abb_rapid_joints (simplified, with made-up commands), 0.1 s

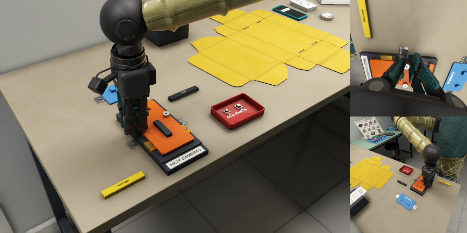R joints 111 12 70 90 -69 -75 -14, 740 131 49, 0 0 -100, 100 -8 -1, 13. Torso joints 470. Base. Camera 205 328 536, 67 -37 -64, -48 -88 1
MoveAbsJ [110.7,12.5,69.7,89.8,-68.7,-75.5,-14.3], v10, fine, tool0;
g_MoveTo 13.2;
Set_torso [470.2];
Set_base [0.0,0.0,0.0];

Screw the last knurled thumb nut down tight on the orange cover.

MoveAbsJ [112.4,11.6,67.0,88.9,-66.7,-73.8,9.3], v150, fine, tool0;
g_MoveTo 8.8;
